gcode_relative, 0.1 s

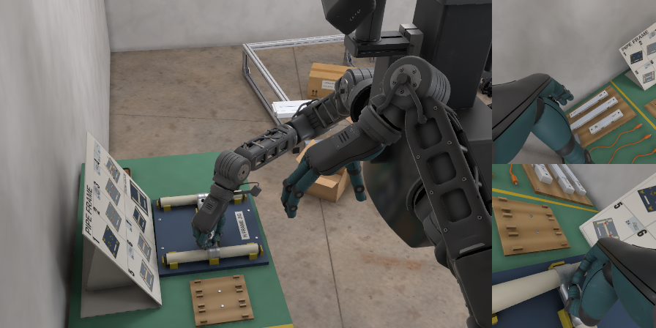R 426 -201 795, 0 -1 -100, 76 65 0, 0, tips 17 35 106, 19 55 108, 6 44 69, -10 41 61. L 293 246 1296, 0 0 -100, -100 0 0, 96, tips 15 12 123, 21 -106 124, 4 -106 125, -13 -107 122. Base. Camera 544 908 1848, -15 -80 -58, -99 17 2

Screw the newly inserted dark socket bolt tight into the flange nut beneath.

T1 M100 (thumb) -0.2 1.1 -1.0
T1 M100 (index) 0.4 -1.0 -0.5
T1 M100 (ring) 0.0 0.3 -1.4
